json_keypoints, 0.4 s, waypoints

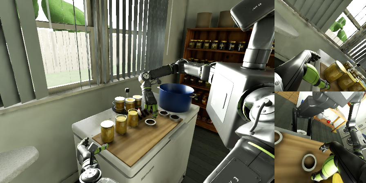R 378 -260 97, 5 -3 -100, -56 83 -6, 84, tips 15 -3 124, 24 96 125, 6 96 125, -10 41 66, -21 39 60. L 588 58 71, -9 -97 -21, -100 9 -1, 90, tips 15 6 125, 21 -99 126, 4 -100 125, -12 -100 122, -27 -97 106. Base. Camera 309 562 527, 18 -92 -34, -98 -20 4
{"right": {"points": [371.5, -256.1, 216.9, 407.0, -303.0, 100.1, 348.8, -217.0, 94.2], "thumb": [14.9, -2.9, 124.2], "index": [24.2, 96.0, 125.2], "middle": [6.2, 96.1, 125.2], "ring": [-9.9, 40.7, 66.3], "little": [-21.4, 38.9, 59.9]}, "left": {"points": [598.2, 174.7, 96.2, 533.1, 62.8, 70.5, 642.7, 53.0, 71.2], "thumb": [14.9, 5.8, 124.6], "index": [20.8, -99.1, 125.6], "middle": [3.9, -99.5, 125.5], "ring": [-12.4, -100.2, 122.0], "little": [-27.1, -96.9, 106.1]}, "base": [0.0, 0.0, 0.000]}

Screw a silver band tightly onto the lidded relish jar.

{"right": {"points": [372.8, -267.1, 185.8, 399.5, -311.3, 65.7, 346.1, -222.0, 66.0], "thumb": [15.1, -2.2, 124.1], "index": [24.1, 95.7, 125.1], "middle": [6.2, 95.8, 125.2], "ring": [-9.9, 40.6, 65.8], "little": [-21.2, 38.9, 60.0]}, "left": {"points": [594.7, 138.2, 95.0, 529.0, 26.4, 69.4, 639.2, 16.4, 69.7], "thumb": [14.9, 4.8, 124.6], "index": [20.8, -99.2, 125.6], "middle": [3.9, -100.4, 125.3], "ring": [-12.3, -100.3, 122.0], "little": [-27.8, -99.8, 104.5]}, "base": [0.0, -0.1, 0.000]}
